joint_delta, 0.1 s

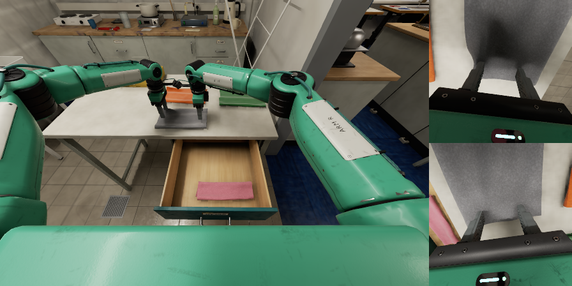R joints 91 -4 -102 48 -81 83 -39, 711 73 901, -3 0 -100, 100 0 -3, 60. L joints 97 32 -111 69 103 -78 -57, 723 264 900, -4 0 -100, -100 1 4, 58. Torso joints 602. Base. Head 0 52. Camera 132 2 1386, 62 0 -79, 0 -100 0

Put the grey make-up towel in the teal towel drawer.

R491498497496496492498500 L490499499497496509499500 B500500500 E500500
